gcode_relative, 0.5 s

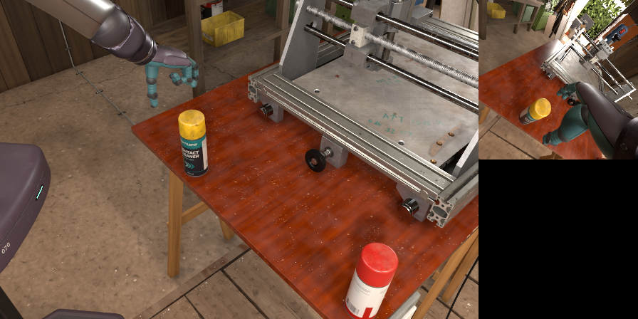R 335 391 272, 6 2 -100, 64 77 6, 88, tips 15 -5 124, 23 98 125, 6 99 125, -10 40 66, -21 39 59. Camera 553 -389 804, -7 73 -68, 100 9 0

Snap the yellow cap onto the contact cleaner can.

M2
